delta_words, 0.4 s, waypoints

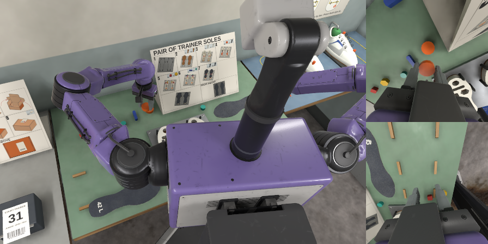R 376 846 667, 0 100 0, 55 0 -84, 42. L -118 886 769, 0 100 1, 94 0 -33, 40. Base. Camera 968, 4 79 61, 100 -5 0

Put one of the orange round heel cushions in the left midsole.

R right 0 L right 86 near 147 cw 6 close 10 B500500500
